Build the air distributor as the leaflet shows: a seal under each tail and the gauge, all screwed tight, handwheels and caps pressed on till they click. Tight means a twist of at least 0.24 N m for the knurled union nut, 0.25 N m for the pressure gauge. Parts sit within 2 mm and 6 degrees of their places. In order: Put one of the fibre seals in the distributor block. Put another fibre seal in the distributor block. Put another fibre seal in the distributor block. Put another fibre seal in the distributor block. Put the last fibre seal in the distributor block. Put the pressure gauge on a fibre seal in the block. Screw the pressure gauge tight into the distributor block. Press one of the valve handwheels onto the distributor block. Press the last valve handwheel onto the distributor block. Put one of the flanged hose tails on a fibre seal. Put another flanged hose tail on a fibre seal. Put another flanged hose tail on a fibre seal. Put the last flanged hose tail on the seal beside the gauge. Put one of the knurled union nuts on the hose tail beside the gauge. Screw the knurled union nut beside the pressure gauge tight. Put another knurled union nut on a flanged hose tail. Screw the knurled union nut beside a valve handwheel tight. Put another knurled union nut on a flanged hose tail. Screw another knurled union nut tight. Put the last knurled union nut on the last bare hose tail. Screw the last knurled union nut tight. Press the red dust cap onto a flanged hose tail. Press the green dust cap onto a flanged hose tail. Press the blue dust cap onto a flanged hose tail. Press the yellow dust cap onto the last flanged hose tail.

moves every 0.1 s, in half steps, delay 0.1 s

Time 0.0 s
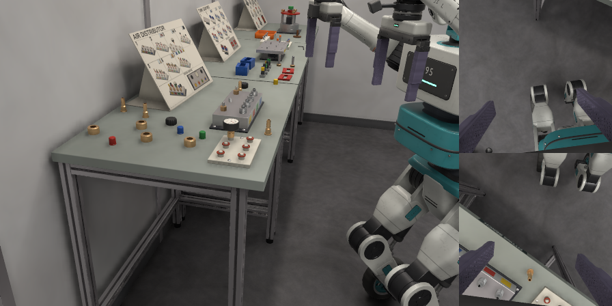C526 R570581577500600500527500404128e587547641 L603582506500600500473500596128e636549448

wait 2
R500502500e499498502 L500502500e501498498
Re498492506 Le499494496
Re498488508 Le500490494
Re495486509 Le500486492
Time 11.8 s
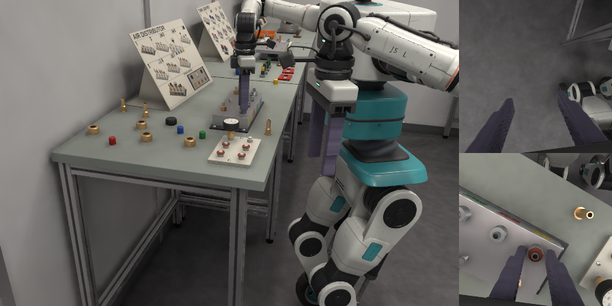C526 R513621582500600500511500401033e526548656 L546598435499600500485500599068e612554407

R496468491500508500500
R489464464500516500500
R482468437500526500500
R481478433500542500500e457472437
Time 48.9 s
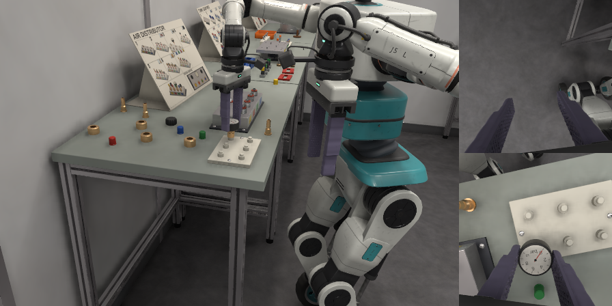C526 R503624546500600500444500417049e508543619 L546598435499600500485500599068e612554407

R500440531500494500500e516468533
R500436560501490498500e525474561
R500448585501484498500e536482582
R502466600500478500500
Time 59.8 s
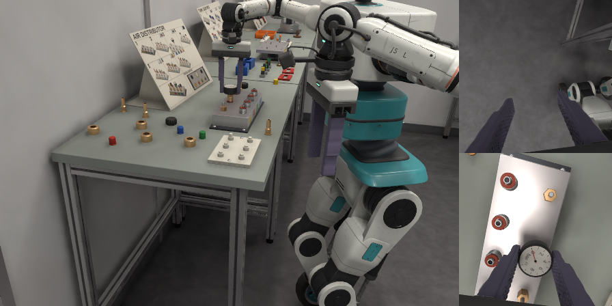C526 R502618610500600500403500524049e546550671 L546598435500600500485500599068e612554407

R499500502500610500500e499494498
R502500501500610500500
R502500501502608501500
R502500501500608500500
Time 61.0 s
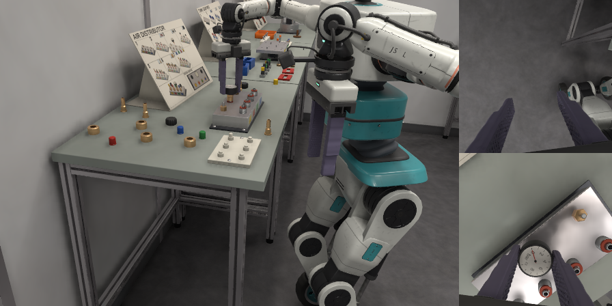C526 R502618610500600500592500538049e546550671 L546598435500600500485500599068e612554407

R500500500500572500500
R500500500500528500500
hold
hold
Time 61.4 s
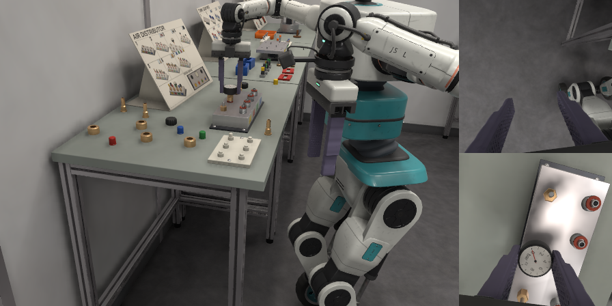C526 R502618610500600500599500486049e546550671 L546598435499600500485500599068e612554407

R500500500500500500515
R500500500500500500512
hold
hold
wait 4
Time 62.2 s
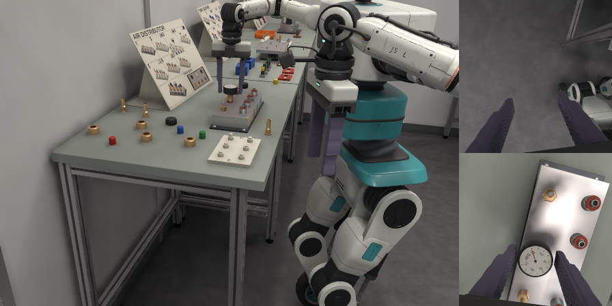C526 R502618610500600500599500486061e546550671 L546598435499600500485500599068e612554407

R500500500500484500500
R500500500500440500500
R500500500500406500500e499494498
R500500500500394500500
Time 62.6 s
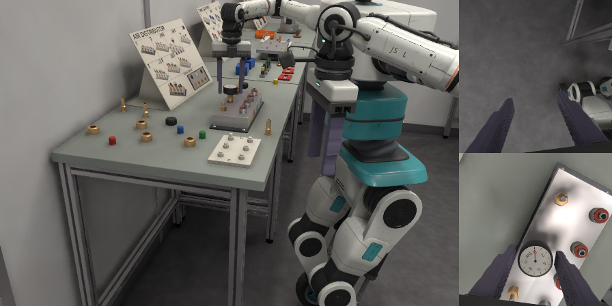C526 R502618610500600500599500516061e546550671 L546598435499600500485500599068e612554407

R500500500500390500500
R500500500500390500500
R500500500500392500500
R500500500500392500500
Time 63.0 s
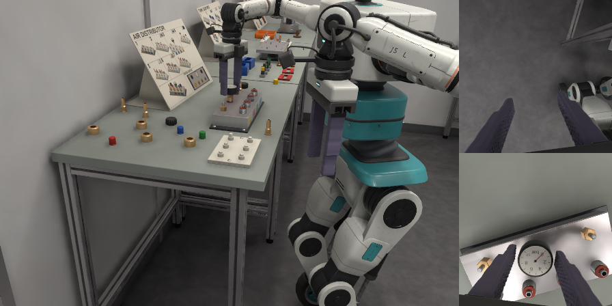C526 R502618610500600500555500584061e546550671 L546598435499600500485500599068e612554407

R500500500500392500500e499496498
R500500500500392500500
R500500500500390500500
R500500500500390500500
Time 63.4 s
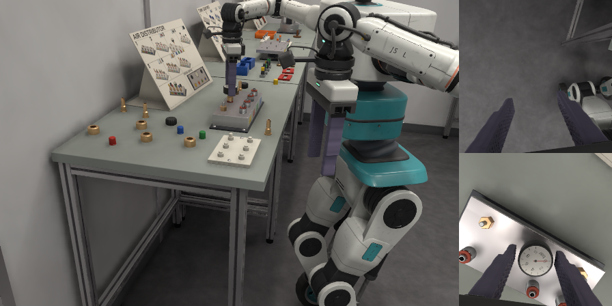C526 R502618610500600500466500594061e546550671 L546598435499600500485500599068e612554407

R500500500500392500500
R500500500500392500500e502496501
R500500500500392500500
R500500500500392500500
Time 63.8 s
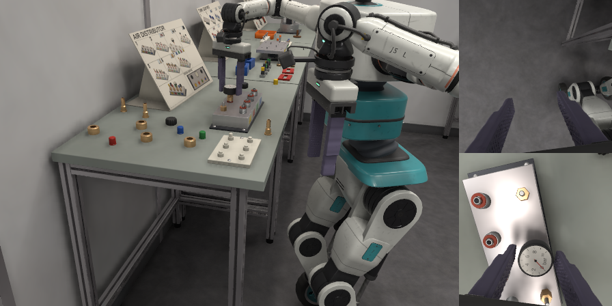C526 R502618610499600500412499548061e546550671 L546598435499600500485500599068e612554407

R500500500500392500500
R500500500500392500500
R500500500500390500500e502494501
R500500500500390500500
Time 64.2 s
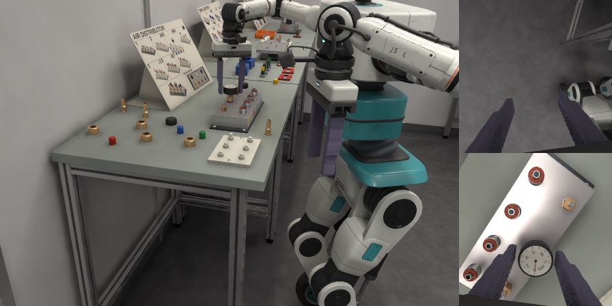C526 R502618610499600500405499467061e546551671 L546598435499600500485500599068e612555407

R500500500500392500500
R500500500501392498500
R500500500500392500500
R500500500500392500500
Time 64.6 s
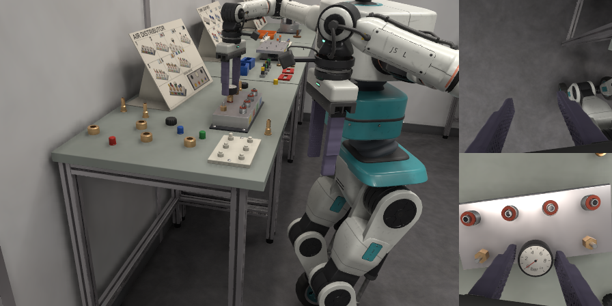C526 R502618610500600499460499408061e546550671 L546598435499600500485500599068e612554407

R500500500500392500500
R500500500500392500500e500496500
R500500500502408501500
R500500500502450501500
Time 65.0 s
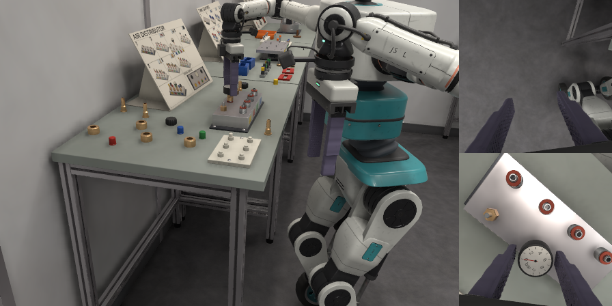C526 R502618610500600499539499408061e546551672 L546598435499600500485500599068e612554407

R500500500500486500500
hold
R500500500500500500478
hold
hold
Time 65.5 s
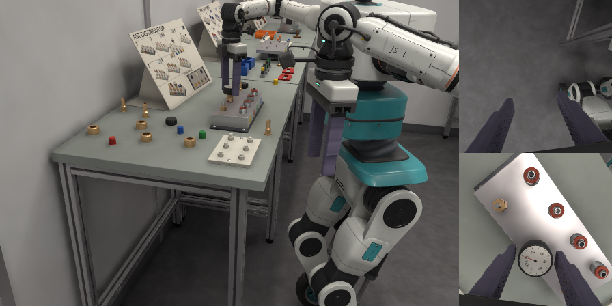C526 R502618610500600500551500414061e546550671 L546598435499600500485500599068e612554407

hold
hold
hold
R500500500500518500500
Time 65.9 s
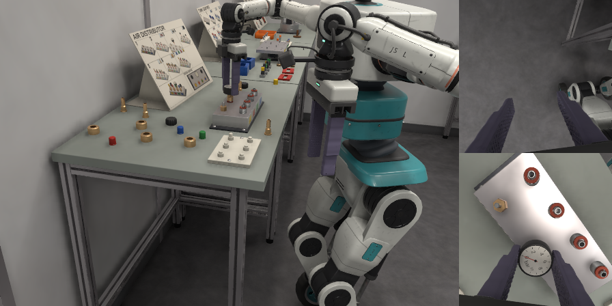C526 R502618610500600500551500414049e546550671 L546598435499600500485500599068e612554407

R500500500500560500500
R500500500500594500500
R500500500500606500500e502496501
R500500500500608500500
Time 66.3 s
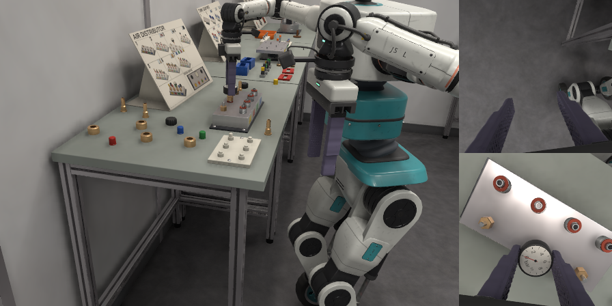C526 R502618610500600500503500400049e546551671 L546598435499600500485500599068e612554407

R500500500500610500500
R500500500500610500500
R500500500500608500500
R500500500500608500500e502492501
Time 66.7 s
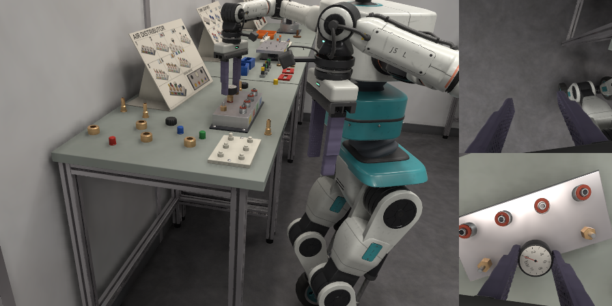C526 R502618610500600500428500430049e546551671 L546598435499600500485500599068e612555407

R500500500500610500500
R500500500500610500500
R500500500500608500500
R500500500500608500500
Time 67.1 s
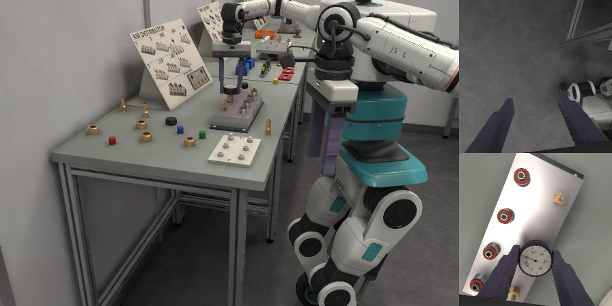C526 R502618610500600500400500506049e546550671 L546598435499600500485500599068e612555407

R500500500500608500500
R500500500500608500500e500496500
R500500500500610500500
R500500500500610500500
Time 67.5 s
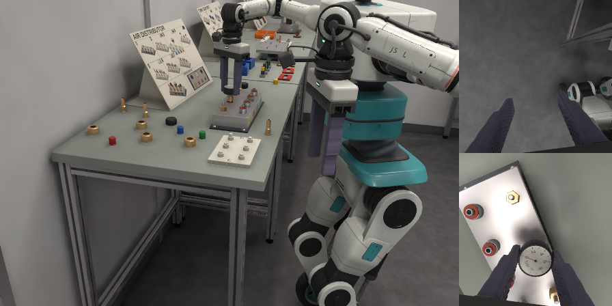C526 R502618610500600500436500577049e546550671 L546598435499600500485500599068e612554407

R500500500500608500500
R500500500500608500500e499492498
R500500500500610500500
R500500500500610500500
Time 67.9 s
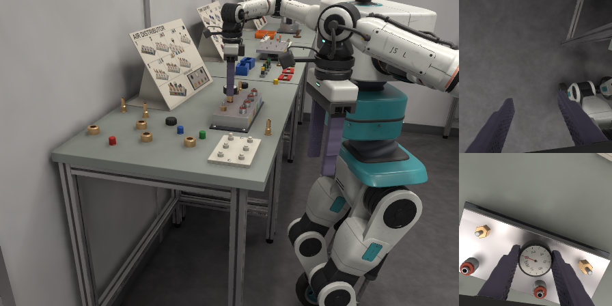C526 R502618610500600500514500599049e546549671 L546598435500600500485500599068e612554407

R500500500500608500500
R500500500500608500500
R500500500500608500500
R500500500500608500500
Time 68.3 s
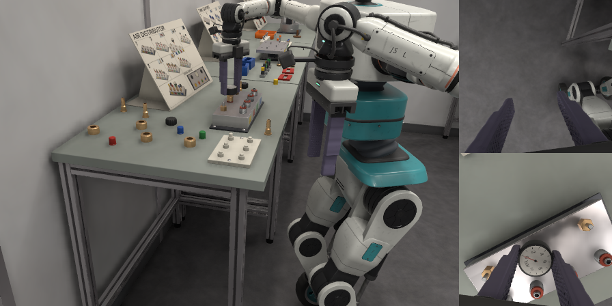C526 R502618610500600500582500557049e546550671 L546598435499600500485500599068e612555407

R500500500500610500500e499494498
R500500500500592500500
R500500500500550500500
hold
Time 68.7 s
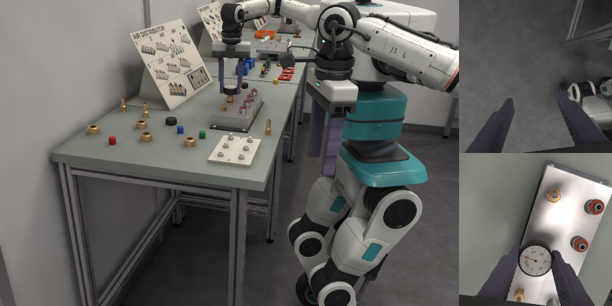C526 R502618610500600500599500489049e546549671 L546598435499600500485500599068e612555407

hold
R500500500500500500514
R500500500500500500512
hold
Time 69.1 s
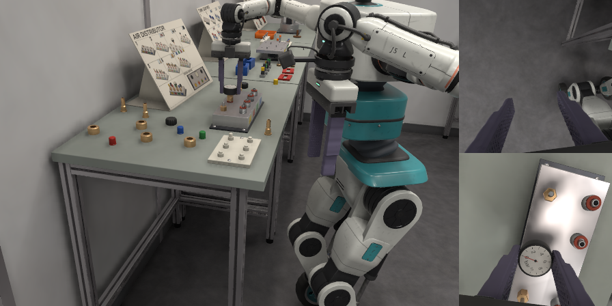C526 R502618610500600500599500486052e546549671 L546598435499600500485500599068e612555407

hold
R500500500500496500500
R500500500500462500500
R500500500500420500500
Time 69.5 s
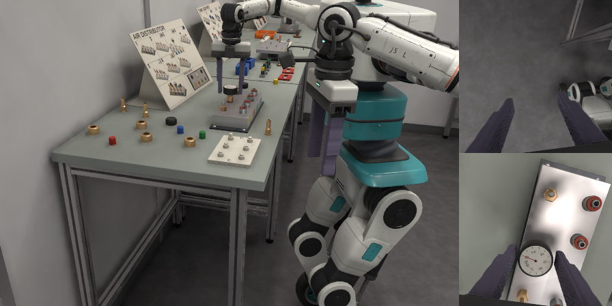C526 R502618610500600500600500491061e546549671 L546598435499600500485500599068e612555407

R500500500500398500500
R500500500500394500500e500498500
R500500500500394500500
R500500500500392500500
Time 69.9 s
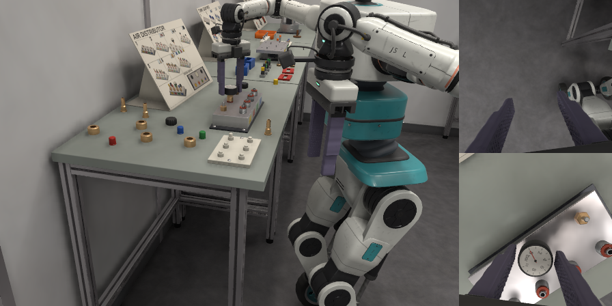C526 R502618610500600500578500562061e546550671 L546598435499600500485500599068e612554407

R500500500500392500500
R500500500500394500500e502494501
R499500502500394500500
R500500500500392500500
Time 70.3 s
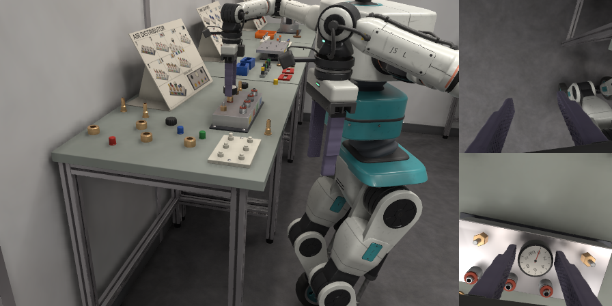C526 R502618610500600501509499600061e546549671 L546598435500600500485500599068e612554407

R500500500500392500500
R500500500500394500500
R500500500500394500500
R500500500500392500500
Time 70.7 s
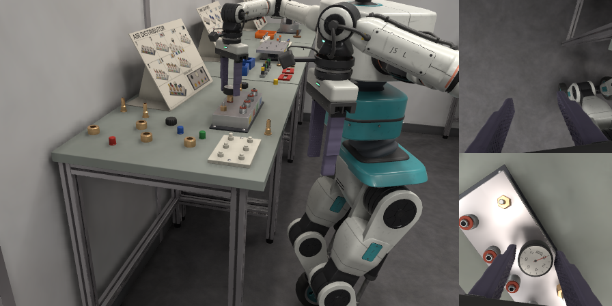C526 R502618610500600501433499574061e546550671 L546598435499600500485500599068e612555407

R500500500500392500500e502496501
R500500500500394500500
R500500500500394500500
R500500500500392500500
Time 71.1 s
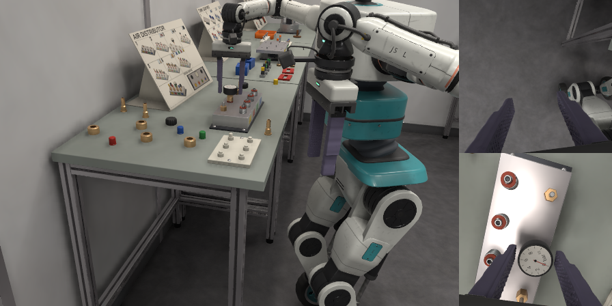C526 R502618610499600500400499502061e546550671 L546598435499600500485500599068e612554407

R500500500500392500500
R500500500501394498500e498498499
R500500500501394498500
R500500500500394500500
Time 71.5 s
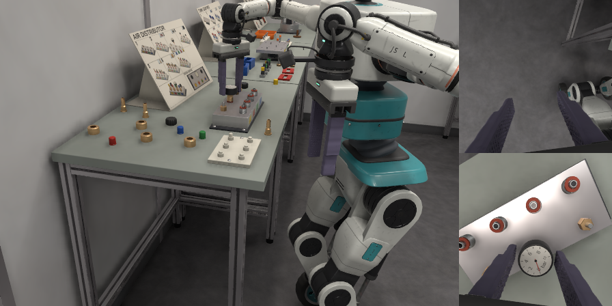C526 R502618610500600500430500429061e547551672 L546598435499600500485500599068e612554407

R500500500500392500500
R500500500500392500500e500498500
R500500500500394500500
R500500500500396500500
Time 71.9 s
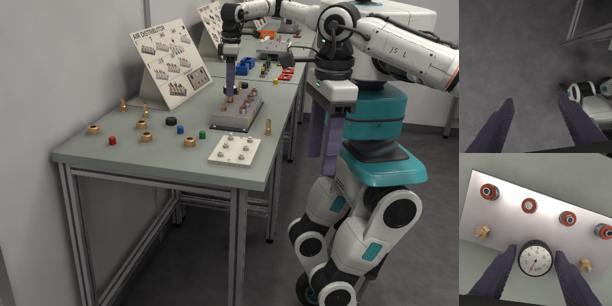C526 R502618610500600499504499400061e546551671 L546598435500600500485500599068e612554407

R500500500500430500500
R500500500500472500500
hold
R500500500500500500478
